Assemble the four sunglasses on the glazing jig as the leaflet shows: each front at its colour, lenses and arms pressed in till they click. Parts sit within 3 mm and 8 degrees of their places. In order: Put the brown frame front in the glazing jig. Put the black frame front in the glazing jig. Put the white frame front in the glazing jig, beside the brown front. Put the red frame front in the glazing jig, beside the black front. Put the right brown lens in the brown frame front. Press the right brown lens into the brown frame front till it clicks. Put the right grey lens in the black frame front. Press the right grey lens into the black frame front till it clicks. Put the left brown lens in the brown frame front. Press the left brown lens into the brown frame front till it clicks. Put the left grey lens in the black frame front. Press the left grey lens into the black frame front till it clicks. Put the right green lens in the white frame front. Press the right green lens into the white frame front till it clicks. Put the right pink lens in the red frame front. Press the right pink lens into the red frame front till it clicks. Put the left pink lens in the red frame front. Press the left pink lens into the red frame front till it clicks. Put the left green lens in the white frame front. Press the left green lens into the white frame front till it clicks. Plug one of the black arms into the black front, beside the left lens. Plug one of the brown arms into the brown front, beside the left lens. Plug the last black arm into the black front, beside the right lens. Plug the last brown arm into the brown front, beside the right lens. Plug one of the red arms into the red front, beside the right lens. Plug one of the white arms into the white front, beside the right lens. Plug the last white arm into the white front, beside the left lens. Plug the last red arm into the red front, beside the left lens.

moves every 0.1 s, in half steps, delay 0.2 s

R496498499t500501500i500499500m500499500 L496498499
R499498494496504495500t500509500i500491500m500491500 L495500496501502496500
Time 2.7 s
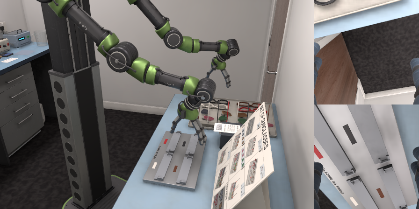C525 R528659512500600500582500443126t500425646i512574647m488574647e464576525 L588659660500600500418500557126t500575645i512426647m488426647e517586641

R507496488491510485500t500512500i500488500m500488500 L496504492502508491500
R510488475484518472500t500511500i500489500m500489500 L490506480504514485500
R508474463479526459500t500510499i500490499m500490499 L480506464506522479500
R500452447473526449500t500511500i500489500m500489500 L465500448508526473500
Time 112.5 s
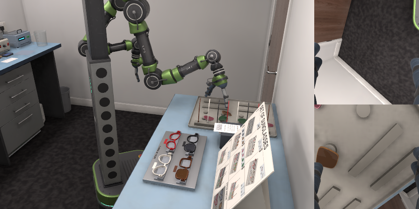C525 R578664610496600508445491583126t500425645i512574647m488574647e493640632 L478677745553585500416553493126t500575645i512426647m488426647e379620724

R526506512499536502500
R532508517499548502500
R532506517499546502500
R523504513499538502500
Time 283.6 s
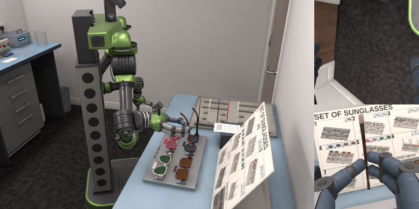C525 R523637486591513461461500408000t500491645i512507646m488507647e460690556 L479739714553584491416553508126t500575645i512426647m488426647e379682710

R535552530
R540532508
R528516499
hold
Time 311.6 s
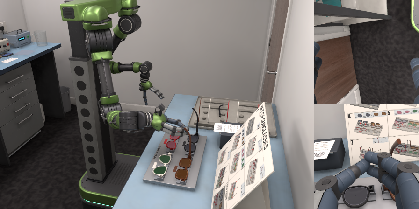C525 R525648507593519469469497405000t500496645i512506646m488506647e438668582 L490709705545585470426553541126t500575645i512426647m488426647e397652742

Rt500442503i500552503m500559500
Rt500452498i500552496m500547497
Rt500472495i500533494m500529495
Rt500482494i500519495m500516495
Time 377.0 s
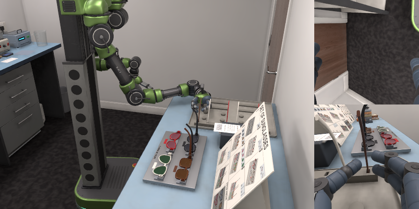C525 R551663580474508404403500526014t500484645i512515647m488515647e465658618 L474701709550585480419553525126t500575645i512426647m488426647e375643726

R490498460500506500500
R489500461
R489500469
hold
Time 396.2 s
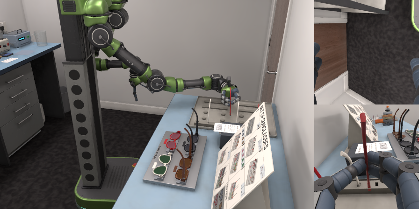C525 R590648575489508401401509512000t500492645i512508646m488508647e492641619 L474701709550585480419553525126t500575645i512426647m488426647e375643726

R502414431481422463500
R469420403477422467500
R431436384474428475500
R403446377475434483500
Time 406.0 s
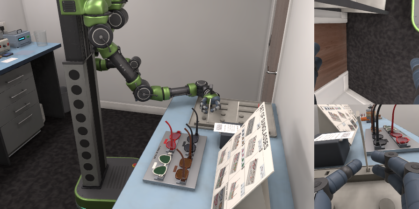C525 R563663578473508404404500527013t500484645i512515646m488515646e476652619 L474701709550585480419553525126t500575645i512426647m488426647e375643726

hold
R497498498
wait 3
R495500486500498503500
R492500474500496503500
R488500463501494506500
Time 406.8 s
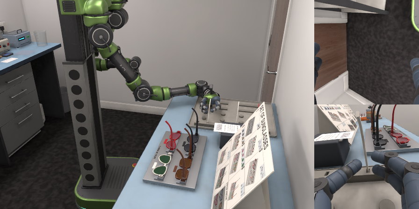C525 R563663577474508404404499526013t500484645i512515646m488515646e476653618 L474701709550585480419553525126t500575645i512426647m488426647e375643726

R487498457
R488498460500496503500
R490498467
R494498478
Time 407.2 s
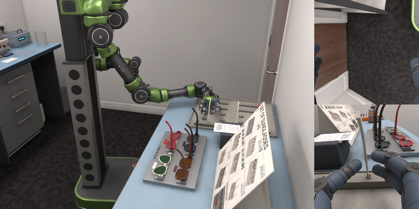C525 R561663571476508403403497524013t500484645i512515646m488515646e472655616 L474701709550585480419553525126t500575645i512426647m488426647e375643726

hold
hold
hold
hold
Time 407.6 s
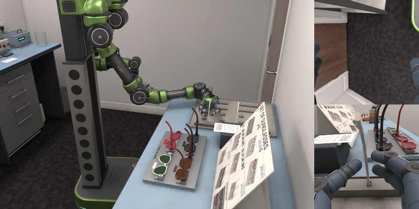C525 R561663569477508403403497523013t500484645i512515646m488515646e471655615 L474701709550585480419553525126t500575645i512426647m488426647e375643726

Rt500504500i500496500m500495500
R499500502
Rt500504500i500495500
Rt500504500i500495500m500495500
R497498500t500504500i500495500m500495500
R497498500t500504500i500495500m500495500
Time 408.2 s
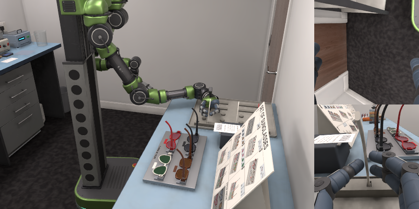C525 R561663569477508403403497523005t500488645i512511646m488510646e471655615 L474701709550585480419553525126t500575645i512426647m488426647e375643726

Rt500501500i500499500m500499500
Rt500504498i500497498m500497498
Rt500508496i500495497m500494497
Rt500510495i500493496m500493496
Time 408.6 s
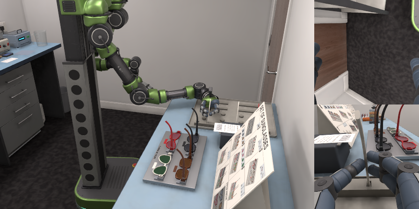C525 R561663569477508403403497523002t500490646i512508647m488508647e471656615 L474701709550585480419553525126t500575645i512426647m488426647e375643726

Rt500509496i500493497m500493497
hold
R499494502m500493497
R499486502
R500474503
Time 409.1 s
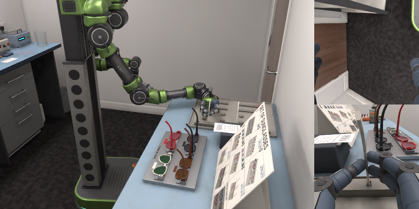C525 R561663569477508403403497523000t500491645i512508646m488508646e471656615 L474701709550585480419553525126t500575645i512426647m488426647e375643726

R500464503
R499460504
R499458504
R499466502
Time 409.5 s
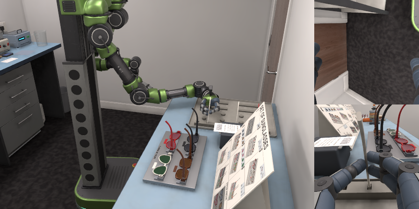C525 R561659569477508403403497523000t500491645i512508646m488508646e471655615 L474701709550585480419553525126t500575645i512426647m488426647e375643726

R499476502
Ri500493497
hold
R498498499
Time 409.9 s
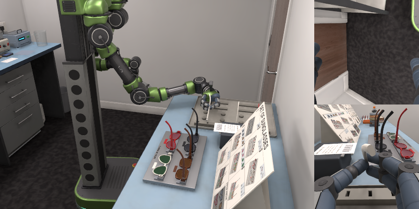C525 R561655570477508403403497523000t500493644i512507646m488506645e472655615 L474701709550585480419553525126t500575645i512426647m488426647e375643726

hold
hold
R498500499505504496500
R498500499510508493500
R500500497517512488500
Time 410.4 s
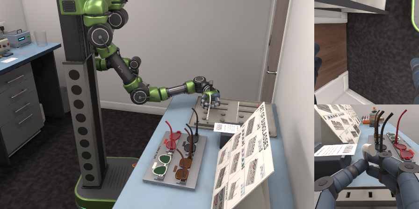C525 R561654570476508403403497524000t500493644i512507646m488506645e472655615 L474701709550585480419553525126t500575645i512426647m488426647e375643726

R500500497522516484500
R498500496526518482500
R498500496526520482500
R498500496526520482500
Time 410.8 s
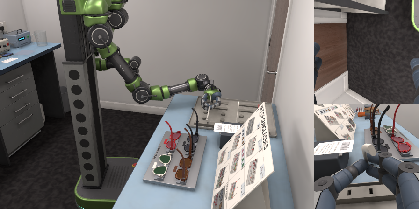C525 R561655569470521407405501531000t500493644i512507646m488506645e476653615 L474701709550585480419553525126t500575645i512426647m488426647e375643726

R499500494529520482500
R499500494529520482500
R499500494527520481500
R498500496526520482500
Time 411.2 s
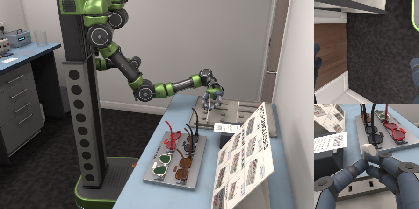C525 R561656569463538415409505542000t500493644i512507646m488506645e481650614 L474701709550585480419553525126t500575645i512426647m488426647e375643726

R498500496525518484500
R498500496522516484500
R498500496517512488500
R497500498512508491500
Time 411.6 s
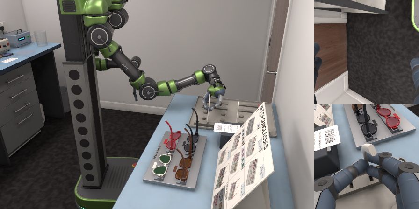C525 R561656568459552425415506552000t500493644i512507646m488506645e485647613 L474701709550585480419553525126t500575645i512426647m488426647e375643726

R498498499
hold
hold
hold
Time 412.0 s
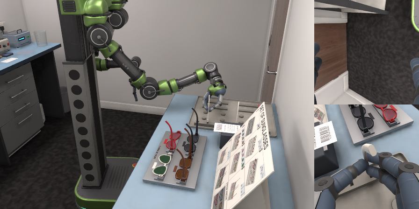C525 R561657568459558430417507555000t500493644i512507646m488506645e486646612 L474701709550585480419553525126t500575645i512426647m488426647e375643726

R498502499
R496506499
R496510499i500492497m500496499
R496512499
R498512499
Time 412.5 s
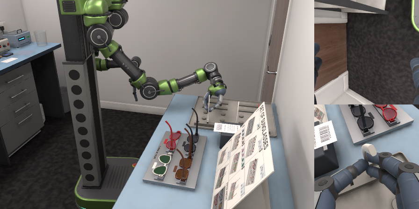C525 R561657568458558430417507555000t500493644i512507646m488506645e486647612 L474701709550585480419553525126t500575645i512426647m488426647e375643726

R498510499
R498510499
R497498500
hold
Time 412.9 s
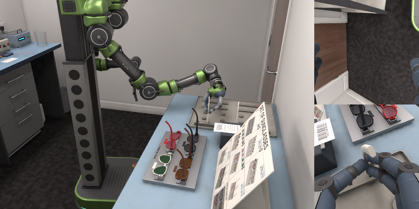C525 R561659568458558430417507555000t500493644i512507646m488506646e485647612 L474701709550585480419553525126t500575645i512426647m488426647e375643726

hold
R498498499
hold
hold
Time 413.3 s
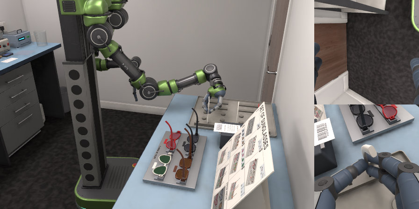C525 R561659568458558430417507555000t500493644i512507646m488506646e485647612 L474701709550585480419553525126t500575645i512426647m488426647e375643726

hold
hold
R496498499
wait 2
R497500500
R498504499
R498506499
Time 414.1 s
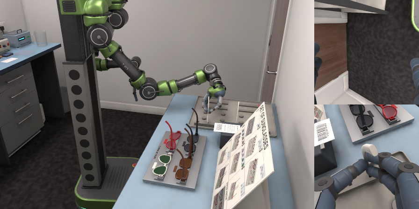C525 R560659568459558430417507555000t500493644i512507646m488506646e485647612 L474701709550585480419553525126t500575645i512426647m488426647e375643726

R498508499
R498498499
hold
hold
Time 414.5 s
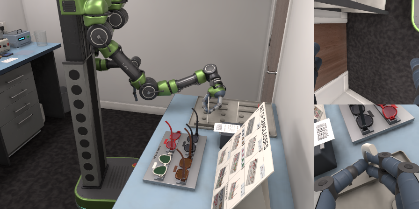C525 R561659568459557429417507555000t500493644i512507646m488506646e485647612 L474701709550584480419553525126t500575645i512426647m488426647e375643726

Rt500506498i500491496m500495498
hold
hold
hold
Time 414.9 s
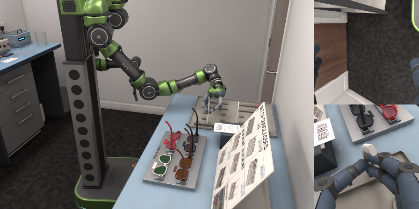C525 R561659568458558430417507555000t500493644i512507646m488506646e485647612 L474701709550585480419553525126t500575645i512426647m488426647e375643726

R497496500
R497494500500502500500
R502494501500510500500
R503496502500514500500
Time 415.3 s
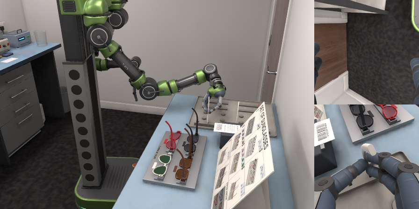C525 R561659568458558430417507555000t500493645i512507646m488505646e485647612 L474701709550585480419553525126t500575645i512426647m488426647e375643726

R503498502500512500500
R502500501
R500502500
R498506499500502500500
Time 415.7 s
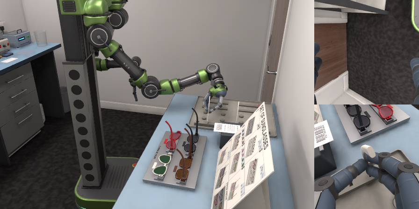C525 R561658568454558432420507560000t500493645i512507646m488505646e488645612 L474701709550585480419553525126t500575645i512426647m488426647e375643726

R497508500
R497510500
R497510500
R498512499
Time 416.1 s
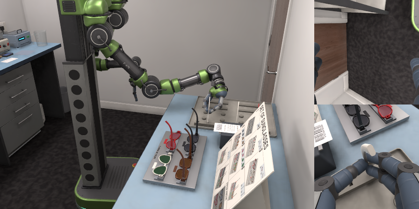C525 R561660568453558433421507561000t500493645i512507646m488505646e489644612 L474701709550585480419553525126t500575645i512426647m488426647e375643726

R497510498
R497510498
hold
hold
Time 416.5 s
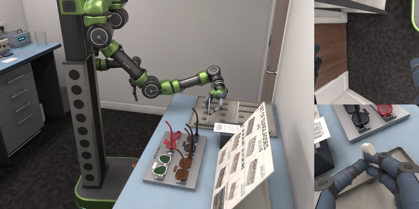C525 R561661568453557433421507561000t500493645i512507646m488505646e488645612 L474701709550585480419553525126t500575645i512426647m488426647e375643726

hold
hold
Rt500504498i500494497m500497498
Rt500501500i500499500m500499500
Rt500499500i500501500m500501500
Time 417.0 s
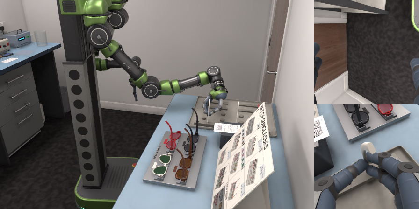C525 R561662568453558433421507561000t500493645i512507646m488505646e488645612 L474701709550585480419553525126t500575645i512426647m488426647e375643726

Rt500498500i500502500m500503500
Rt500496500i500503500m500504500
Rt500494500i500505499m500507500
Rt500494501i500506500m500507501
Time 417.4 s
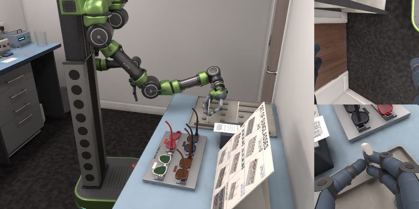C525 R561662568453558433421507561001t500490645i512509647m488508646e488645612 L474701709550585480419553525126t500575645i512426647m488426647e375643726

hold
hold
Rt500499500
Rm500501500
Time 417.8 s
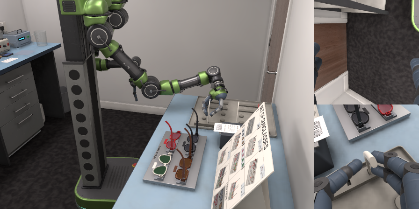C525 R561662568453558433421507561013t500484645i512515646m488515647e488645612 L474701709550585480419553525126t500575645i512426647m488426647e375643726

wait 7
R499498502
R506496512
R513492523
R522490534
R525490540
R525490542499498502500
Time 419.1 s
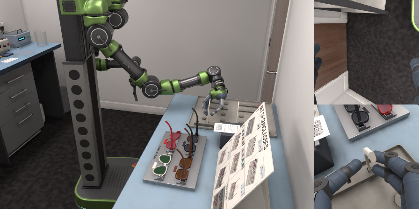C525 R563661570453558433421507561014t500484645i512515646m488515647e490643613 L474701709550585480419553525126t500575645i512426647m488426647e375643726

R522492540494494505500
R513500533482486514500
R500506526469476524500
R487516520454466533500
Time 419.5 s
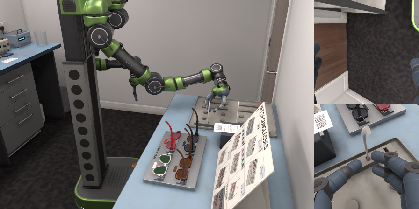C525 R567660577454555431420506559014t500484645i512515646m488515647e493640616 L474701709550585480419553525126t500575645i512426647m488426647e375643726

R478520519442458539500
R476520515438458538500
R477518510442460533500
R481512495457472523500
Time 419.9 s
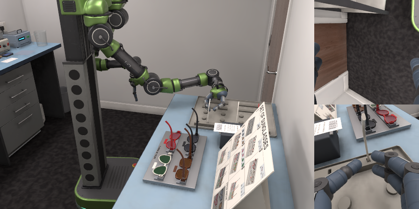C525 R565662579461528412409504542014t500484645i512515647m488515647e485646620 L474701709550585480419553525126t500575645i512426647m488426647e375643726

R483508482475482513500
R490502480
R494502485
hold
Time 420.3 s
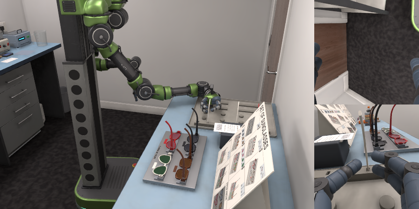C525 R563663579473503404404500527014t500484645i512515647m488515647e477652619 L474701709550585480419553525126t500575645i512426647m488426647e375643726

hold
hold
R494498488
R490496477500498500500
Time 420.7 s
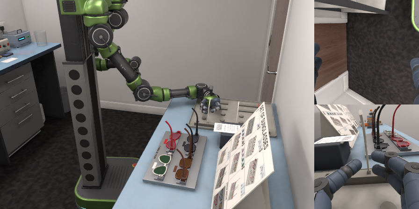C525 R563664577474501404403500526014t500484645i512515647m488515647e476652618 L474701709550585480419553525126t500575645i512426647m488426647e375643726

R487498465
R485498461
R488498463
R490498470
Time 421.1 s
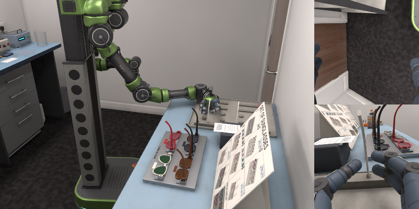C525 R561663573475501403403500525014t500484645i512515647m488515647e474654616 L474701709550585480419553525126t500575645i512426647m488426647e375643726

R493498480
hold
hold
hold
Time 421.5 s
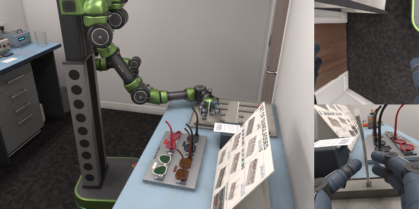C525 R560663569475501403403500525014t500484645i512515647m488515647e472655615 L474701709550585480419553525126t500575645i512426647m488426647e375643726

hold
Rt500505500i500495500m500495500
hold
Rt500505500i500495500m500494500
Rt500505500i500495500m500494500
Rt500505500i500495500m500494500
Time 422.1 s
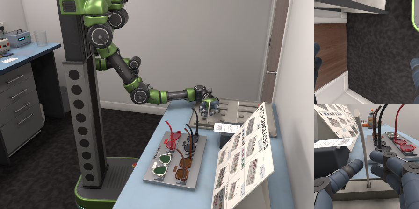C525 R560663569475501403403500525006t500488646i512511647m488511647e472655615 L474701709550585480419553525126t500575645i512426647m488426647e375643726

Rt500501500i500495500m500499500
Rt500503498i500498498m500497498
Rt500507496i500496497m500494497
Rt500511495i500494497m500492496
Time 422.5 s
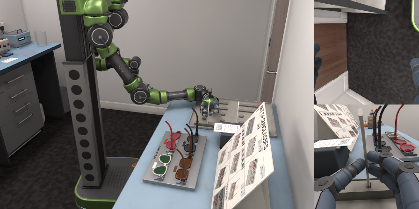C525 R560663569475501403403500525001t500490646i512508647m488508648e472655615 L474701709550585480419553525126t500575645i512426647m488426647e375643726

Ri500493497
hold
Rt500509496m500492497
hold
